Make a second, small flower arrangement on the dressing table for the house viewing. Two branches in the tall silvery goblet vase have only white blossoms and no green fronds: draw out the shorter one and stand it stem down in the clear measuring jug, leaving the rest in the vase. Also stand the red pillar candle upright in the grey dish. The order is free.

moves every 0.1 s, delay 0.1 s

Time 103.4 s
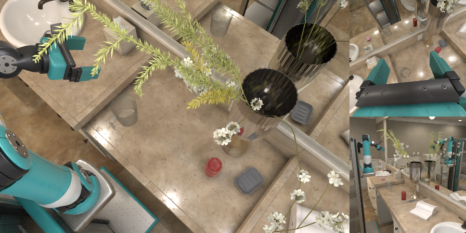C567 R447646352575553540548498412094e429603273

hold
R504505499500501500500
R510514499499503501500
R518526498498506501500
R525536496497509501500
R530542494496511501500
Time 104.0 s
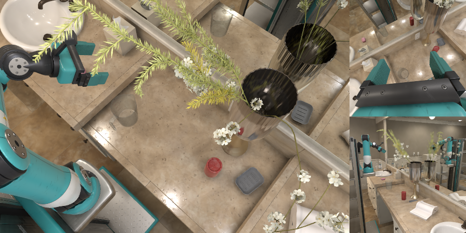C567 R454656351577555532541496409094e427603275

R532545493496512500500
R531545493496512500500
R531547492496513500500
R531546491496513501500
R531546490497512501500
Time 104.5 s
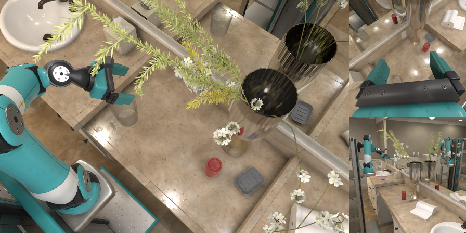C567 R471681347582557510519490402094e424604292

R530545490497512500500
R530546490497512500500
R530546491498512500500
R529545489498511500500
R529545490498511501500
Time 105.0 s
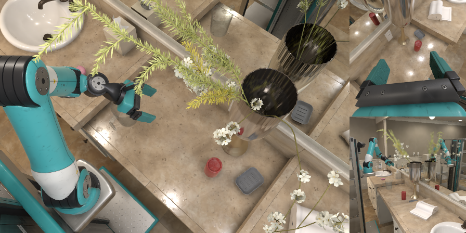C567 R487705341581557489497485401094e429614319

R529545489499511501500
R529546488500510500500
R529546489500510499500
R529545489500509500500
R528545488501509500500
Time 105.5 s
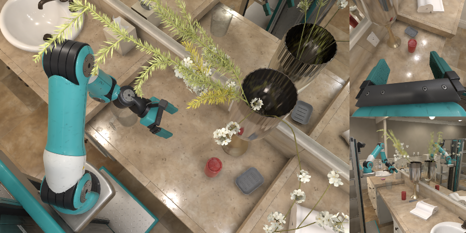C567 R503730335577557473478484404094e446633340

R528545488502509499500
R528546488502509499500
R528545488502508499500
R527545488502507499500
R527545488503507498500
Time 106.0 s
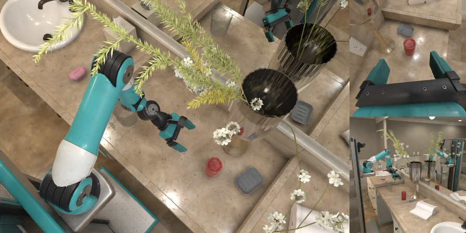C567 R517752329574557464464488408094e461652347

R527545487504507498500
R527546487504507498500
R527545487504507498500
R525541489504506498500
R522536490504505498500
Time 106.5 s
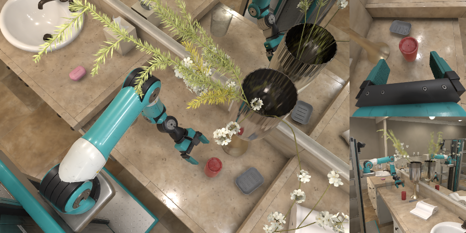C567 R533779321570557457450496413094e480681345

R516527493503504498500
R511519495502502499500
R506511497502501499500
hold
R500500500500500500500
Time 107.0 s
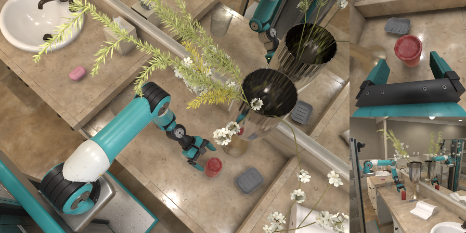C567 R538788319569557456447500415094e484690343

hold
hold
R502502498
R506507495
R511512491
R515515489
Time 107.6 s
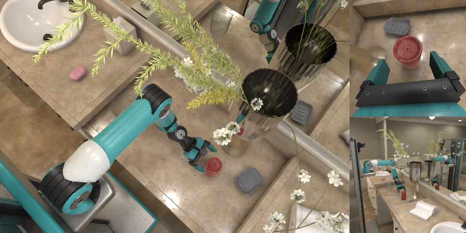C567 R541791317569557456447500415094e487693341

R515515488
R512513491
R509510493
R508508495
R505505497
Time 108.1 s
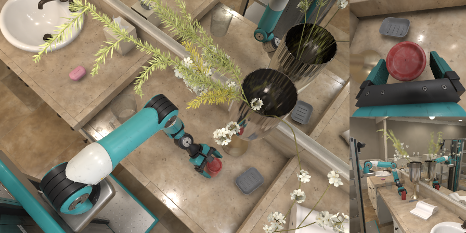C567 R547797312569557456447500415094e491700335

hold
hold
R499500500500500500495
hold
R500500500500500500495
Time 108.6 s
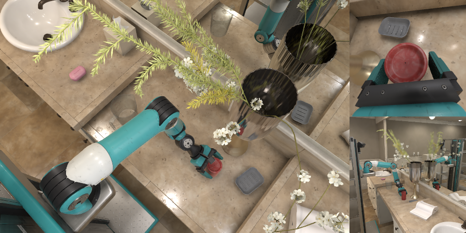C567 R547798312569557456447500415089e491700335

hold
R500500500500500500495
hold
R500500500500500500495
hold
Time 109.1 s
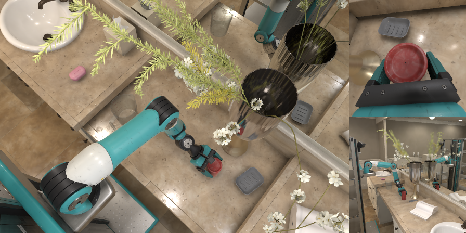C567 R547798312569557456447500415074e491700335

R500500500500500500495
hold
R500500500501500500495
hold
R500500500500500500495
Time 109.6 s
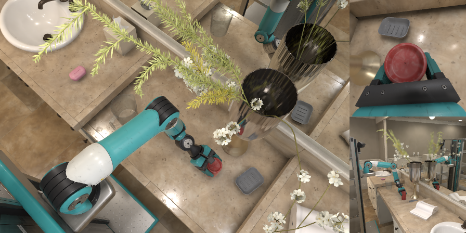C567 R547798312569557456447500415067e492700335

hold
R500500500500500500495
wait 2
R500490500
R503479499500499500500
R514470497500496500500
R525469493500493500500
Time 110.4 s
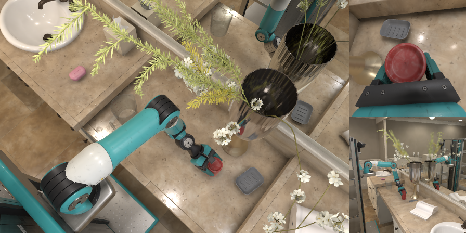C567 R548794312570557457447500415066e492696335

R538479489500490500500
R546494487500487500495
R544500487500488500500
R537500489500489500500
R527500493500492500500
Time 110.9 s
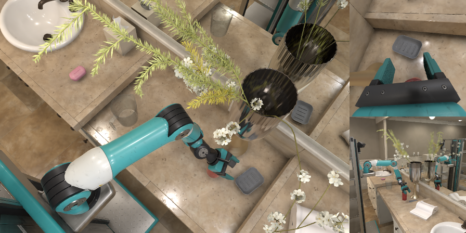C567 R567785306576557470464500407068e503688321

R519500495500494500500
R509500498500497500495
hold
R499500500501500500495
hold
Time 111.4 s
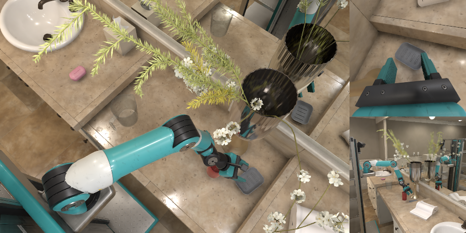C567 R576785304579557477472500404053e506688314

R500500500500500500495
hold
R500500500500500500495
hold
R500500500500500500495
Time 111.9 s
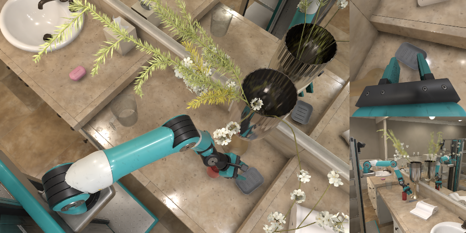C567 R576785304579558477472500404043e506688314

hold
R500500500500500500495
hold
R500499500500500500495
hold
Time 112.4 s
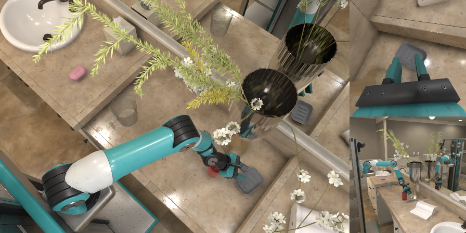C567 R576785304579558477472500404028e506688314

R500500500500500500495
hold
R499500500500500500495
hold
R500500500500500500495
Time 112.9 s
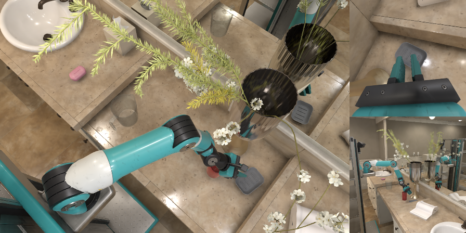C567 R575785304579558477472500404018e506687314

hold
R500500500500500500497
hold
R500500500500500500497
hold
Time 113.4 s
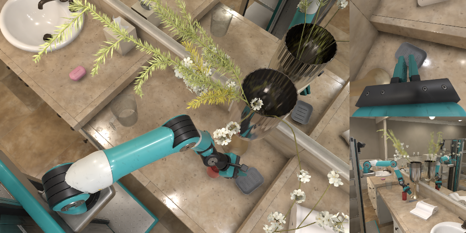C567 R576785304579558477472500404009e506688314

R497498501500500500540
R490495503500501500540
R481491506500502500540
R472487509500503500540
R465484511500504500540
